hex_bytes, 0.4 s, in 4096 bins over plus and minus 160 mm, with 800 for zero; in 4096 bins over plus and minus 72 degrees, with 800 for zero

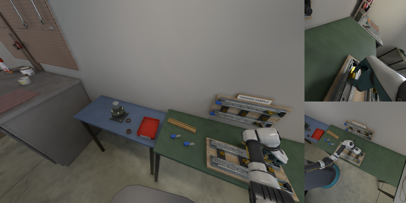R 671 647 250, 0 100 0, 92 0 -40, 5, tips 16 33 124, 17 62 125, 7 45 63, -10 42 56, -22 42 51. Base. Camera 698, 0 64 77, 100 0 0

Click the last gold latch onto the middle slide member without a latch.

8087FE805800800800FFF800800800800800800800800800800800800800800800800800800
